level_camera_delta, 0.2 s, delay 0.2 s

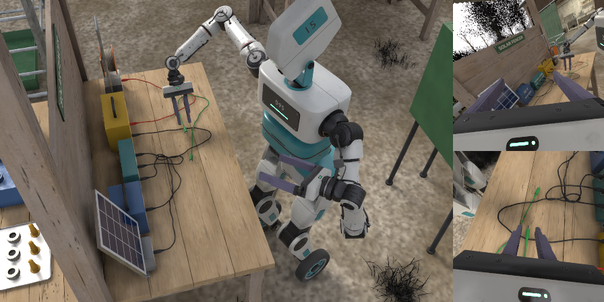R -191 1534 1525, 18 81 -56, -95 0 -31, 34. L 143 1168 960, -85 11 52, 52 32 79, 128. Base. Camera 1592, 0 75 66, 100 0 0

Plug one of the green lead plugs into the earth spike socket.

R500506500500500500497 L500500500 B500500500
